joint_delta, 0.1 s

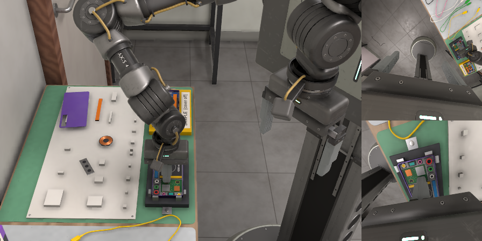R joints 76 33 -120 119 -61 -29 -59, 354 -236 38, 0 0 -100, 77 -64 0, 0. L joints 129 21 -93 129 -74 35 -157, 368 120 445, 0 0 -100, 0 -100 0, 110. Torso joints 866. Base. Camera 840 398 957, -48 -57 -67, -77 63 1

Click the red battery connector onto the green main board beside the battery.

R493502499492506497490500 B500500500
